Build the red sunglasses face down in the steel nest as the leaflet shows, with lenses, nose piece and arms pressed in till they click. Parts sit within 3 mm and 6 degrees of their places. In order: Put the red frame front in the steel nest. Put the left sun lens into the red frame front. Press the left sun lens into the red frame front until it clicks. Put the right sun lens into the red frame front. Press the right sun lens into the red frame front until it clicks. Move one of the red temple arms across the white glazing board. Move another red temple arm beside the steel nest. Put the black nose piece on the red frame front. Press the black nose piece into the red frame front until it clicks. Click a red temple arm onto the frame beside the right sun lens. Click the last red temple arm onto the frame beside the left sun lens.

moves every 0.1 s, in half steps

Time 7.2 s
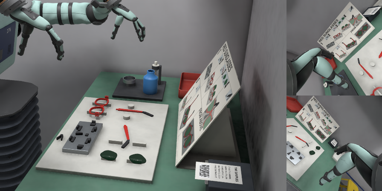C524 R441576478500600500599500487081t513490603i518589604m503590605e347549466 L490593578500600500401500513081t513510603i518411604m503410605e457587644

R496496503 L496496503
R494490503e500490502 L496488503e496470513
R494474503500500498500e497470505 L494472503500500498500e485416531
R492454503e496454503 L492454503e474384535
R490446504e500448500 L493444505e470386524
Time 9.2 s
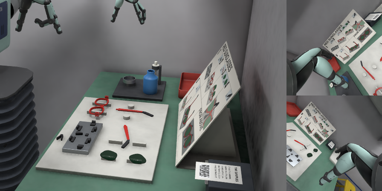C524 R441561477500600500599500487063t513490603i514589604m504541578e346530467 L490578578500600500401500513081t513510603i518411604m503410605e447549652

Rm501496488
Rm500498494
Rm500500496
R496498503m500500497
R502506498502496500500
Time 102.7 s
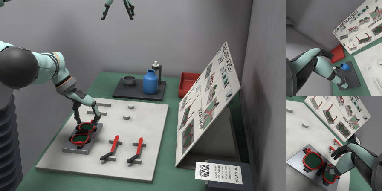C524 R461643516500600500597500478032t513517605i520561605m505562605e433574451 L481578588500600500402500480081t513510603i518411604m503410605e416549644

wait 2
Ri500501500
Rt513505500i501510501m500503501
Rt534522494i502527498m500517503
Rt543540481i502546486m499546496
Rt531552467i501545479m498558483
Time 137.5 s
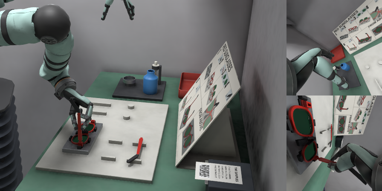C524 R459639500498568426600495492001t513529604i513548605m506538552e447558481 L481578588500600500402500480081t513510603i518411604m503410605e417549644

hold
hold
hold
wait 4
R498498500500504500500t502515495i503486494m500500502
R498500500500506500500t504525489i505476488
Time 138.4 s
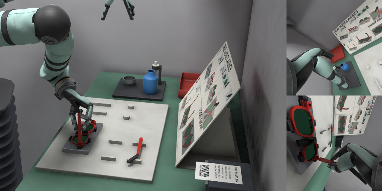C524 R459639500497568427599495491001t513529604i514547605m506538553e447558481 L481578588500600500402500480081t513510603i518411604m503410605e417549644

R498502500500508500500t504530485i506472484m500500501
R498502500500510500500
R498500502500510498500m500500499e502510502
R498500502500508498500t505529485
R498500500500504500500
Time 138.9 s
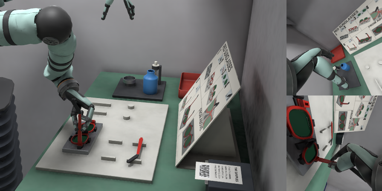C524 R459640500491568427598495483000t512531604i514547605m506538553e447559483 L481578588500600500402500480081t513510603i518411604m503410605e416548644

hold
hold
R498500500
R498502500
R498504500
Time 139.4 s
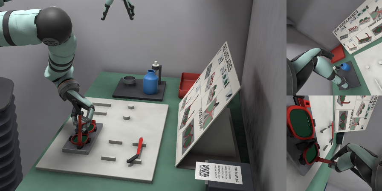C524 R459640500491568427598495483000t512531604i514547605m506538553e447560483 L481578588500600500402500480081t513510603i518411604m503410605e416549644

hold
R496504499
hold
hold
hold
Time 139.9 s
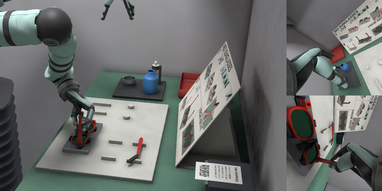C524 R459641501491568427598494483000t510531603i514547605m506538553e447560483 L481578588500600500402500480081t513510603i518411604m503410605e416549644

Rt508528486
hold
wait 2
R496502497500500498500
R494502497501500496500
R494502497503502496500
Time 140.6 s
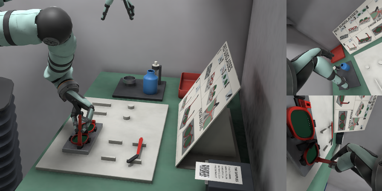C524 R459641501492568427598493483000t511531604i514547605m506538553e447560484 L481578588500600500402500480081t513510603i518411604m503410605e416549644

R495502495503502496500t509528486
hold
R496504497500500498500
hold
hold
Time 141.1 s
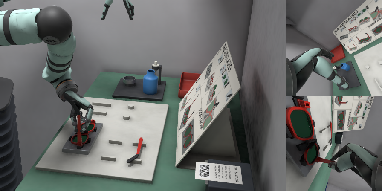C524 R459641500493569428598491482000t512531604i514547605m506538553e447559484 L481578588500600500402500480081t513510603i518411604m503410605e416549644

hold
hold
hold
R497508495
R497510495
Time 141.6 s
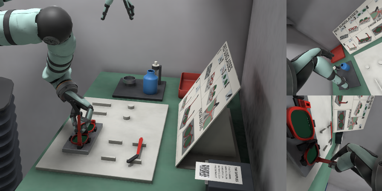C524 R459641500493569428598490482000t511531604i514547605m506538553e447560484 L481578588500600500402500480081t513510603i518411604m503410605e416549644

R497512495
R497512495
R499512496
Rt510528486
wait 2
R497504495t511528485
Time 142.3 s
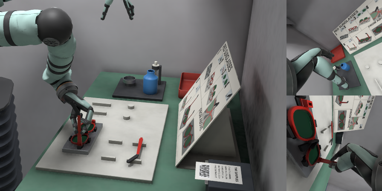C524 R459642500493569428598490482000t510531603i513547605m506538553e448561484 L481578588500600500402500480081t513510603i518411604m503410605e416549644

R497500495
R496496497
R496494497t508522490i504478489
Rt502508497i501492497
Rt499500500i500501500
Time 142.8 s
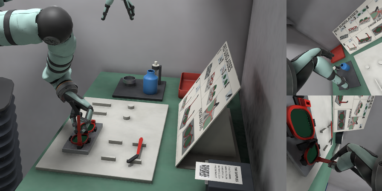C524 R459641500493569428598491482000t512530604i514547605m506538553e447559484 L481578588500600500402500480081t513510603i518411604m503410605e416549644

Rt498499500i499501500
Rt499499500i500502500
Rt500498500i500502500
Rt501494500i500506500m500500501
Rt501492500i499508500m500501503
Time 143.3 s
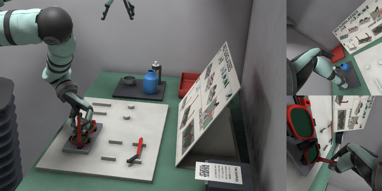C524 R459641500493569428598491482005t511527604i513552605m506538553e447559484 L481578588500600500402500480081t513510603i518411604m503410605e416549644

Rt501494500m500500504
Rt501497500m499499507
Ri500501500
R499494504m500500502
R499490506m500500502
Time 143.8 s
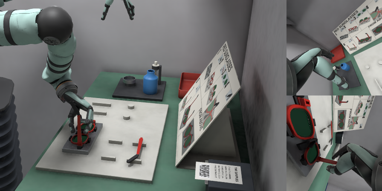C524 R459641500493569428598491482014t512521604i513558605m505537560e447559484 L481578588500600500402500480081t513510603i518411604m503410605e416549644

R498486512
R499480520
R500472526m500500501
R499470530m500500501
R500474524
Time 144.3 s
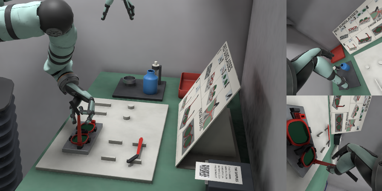C524 R459636506493569428598491482014t512521604i513558605m505537562e447554489 L481578588500600500402500480081t513510603i518411604m503410605e416549644

R500482516
R499490508
hold
R498496500
hold
hold
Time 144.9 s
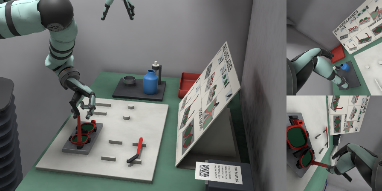C524 R459633508493569428598491482014t512521604i513558605m505537562e447553491 L481578588500600500402500480081t513510603i518411604m503410605e416549644

R504496499508500499500t501501500i500497500
R515494494516498498500t501503500i500496499
R526494488527498496500t502513497i502486496m500500498e489524415
R537492485539498494500t500501500i500498500m500500501
R548492479552496494500t501509498i501491498m500500499
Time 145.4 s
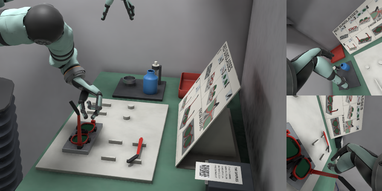C524 R467633506496585448598493481004t513528603i514550604m505537562e444556474 L481578588500600500402500480081t513510603i518411604m503410605e416549644

R556492476558494493500t499495502i499506502m500500501
R561496475562494491500
R563502475564494492500
R563508475564494492500
R564514478566494490500
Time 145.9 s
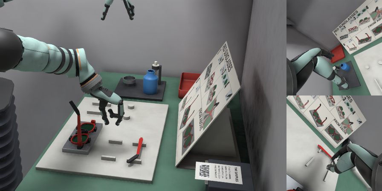C524 R484635501503600503598498482009t512524605i513555605m505537562e427562445 L481578588500600500402500480081t513510603i518411604m503410605e416549644

R564520478566494490500e456516457
R562524477564492492500
R556528480558494493500
R547532481552496494500
R535530485539496496500
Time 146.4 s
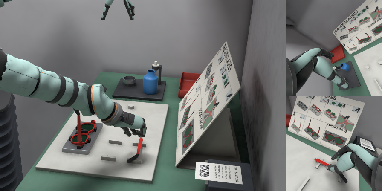C524 R500643497507585552599500487010t512524605i513555605m505537562e421569439 L481578587500600500402500480081t513510603i518411604m503410605e416549644

R524526492527498496500
R513518496517500497500
R502510500
R500502502
R498498502
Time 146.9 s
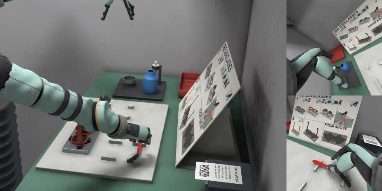C524 R503647496507579561599500488010t512524605i513555605m505537562e423573440 L481578588500600500402500480081t513510603i518411604m503410605e416549644

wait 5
R495496503
hold
hold
hold
R497504504
R495512503
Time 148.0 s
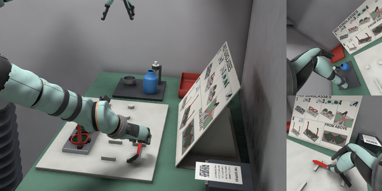C524 R503648497507579561599500488010t512524605i513555605m505537562e423574440 L481578588500600500402500480081t513510603i518411604m503410605e416549644

R495518503502500500500
R495522503
R497520504
R497514504
R498508502
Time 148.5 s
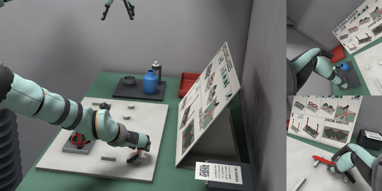C524 R502653497507579561599501488010t512524605i513555605m505537562e423580440 L481578588500600500402500480081t513510603i518411604m503410605e416549644

R498504502
R496502501
hold
hold
hold
Rt500507500i500496500
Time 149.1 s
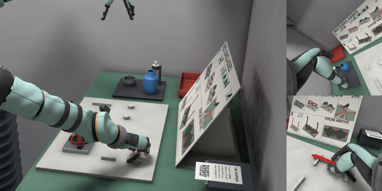C524 R502655497507579561599500488010t512524605i513555605m505537562e423581440 L481578588500600500402500480081t513510603i518411604m503410605e416549644

hold
Ri500495500
Rt500506500i500495500
Rt500506500i500495500
Rt500502499i500499499
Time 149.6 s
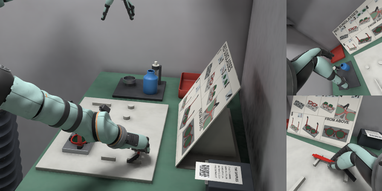C524 R502655497507579561599500488000t512531606i513550606m505537562e423581440 L481578588500600500402500480081t513510603i518411604m503410605e416549644

Rt501505498i501495498m500500499
Rt501508496i502491496m500500497
Ri501492497
Rt501508497m500500497
Rm500500497
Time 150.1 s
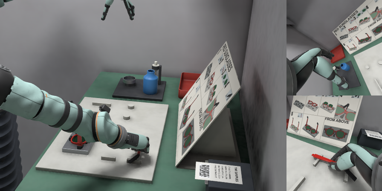C524 R502655497507579561599500488000t513532604i513549605m505537558e423581440 L481578588500600500402500480081t513510603i518411604m503410605e416549644

hold
Rm500500497
R498494502
R498492502
R496484501m500500498
R496476501
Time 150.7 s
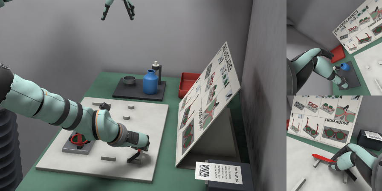C524 R502653497507579561599500488000t513532604i513549605m505537555e423580440 L481578588500600500402500480081t513510603i518411604m503410605e416549644

R496468501
R497460504m500501498
R495462503
R496470501
R498480502
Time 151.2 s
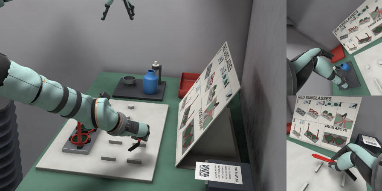C524 R503644497507579561599500488000t513532604i513549605m506538553e422572439 L481578588500600500402500480081t513510603i518411604m503410605e416549644

hold
hold
hold
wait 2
R493492507496500499500
R488486512490500500500
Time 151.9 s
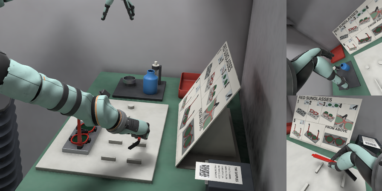C524 R502644497507579560599500488000t513532604i513549605m506538553e422571439 L481578588500600500402500480081t513510603i518411604m503410605e416549644

R481480517482500501500
R476474523475500502500
R471466530471502504500
R468462536465502503500e516468517
R468462538463500504500
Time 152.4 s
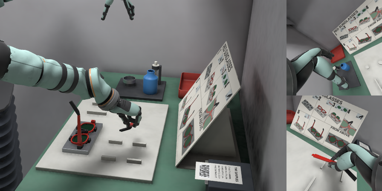C524 R496636504506593536599499487000t513532604i513549605m506538553e423566440 L481578588500600500402500480081t513510603i518411604m503410605e416549644

R468464536463500504500
R466468535463502504500
R466470537463502504500
R468474538463502506500
R468476538461502506500
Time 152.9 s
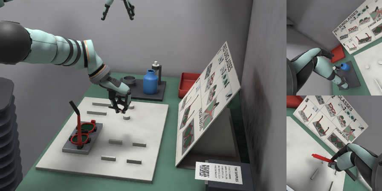C524 R488630511503600506599498485000t513532604i513549605m506538553e431560449 L481578588500600500402500480081t513510603i518411604m503410605e416549644

R466478537461500504500
R466482537463500504500
R468486538463502506500
R468490538463502506500
R466494535463502506500
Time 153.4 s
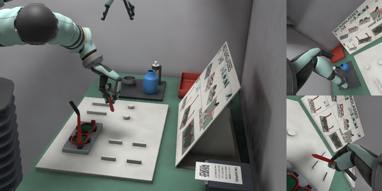C524 R479626520498595468599498485000t513532604i513549605m506538553e441555468 L481578588500600500402500480081t513510603i518411604m503410605e416549644

R466496535461502506500
R466498535461502504500
R468500536463502504500
R468502536463502506500
R469504534465502505500
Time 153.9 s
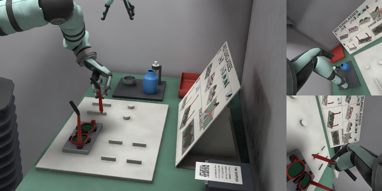C524 R470626529493577437599497485000t513532604i513549605m506538553e446549495 L481578588500600500402500480081t513510603i518411604m503410605e416549644

R469508532467502505500
R471510528469502503500
R479514521477502503500
R484516514484500502500
R489516506491500503500
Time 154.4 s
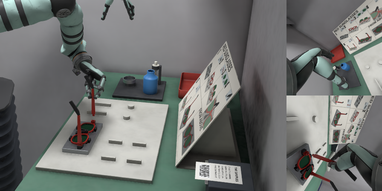C524 R465630535490561421599496484000t513532604i513549605m506538553e444551518 L481578588500600500402500480081t513510603i518411604m503410605e416549644

R496514501498500502500
R498512498
R498508498
hold
hold
hold
